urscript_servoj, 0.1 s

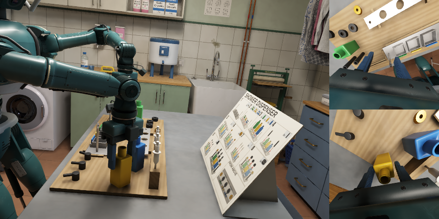R joints 95 51 -106 85 -85 78 -105, 517 -309 84, 0 1 -100, 66 75 0, 58. L joints 108 31 -108 98 -76 79 24, 463 117 157, 0 0 -100, -63 -78 0, 58. Torso joints 422. Base. Camera 590 -981 426, 5 96 -26, 99 -2 10
servoj([1.6634, 0.8849, -1.8508, 1.4878, -1.4890, 1.3656, -1.8315]) # right
rq_move(121) # right
servoj([1.8841, 0.5422, -1.8920, 1.7148, -1.3204, 1.3858, 0.4261]) # left
rq_move(119) # left
set_torso([0.422])
set_base([0.000, 0.000, 0.0000])

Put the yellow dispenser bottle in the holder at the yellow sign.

servoj([1.6624, 0.8848, -1.8513, 1.4875, -1.4897, 1.3647, -1.8316]) # right
servoj([1.9031, 0.6499, -1.9439, 1.6586, -1.3242, 1.3886, 0.5367]) # left
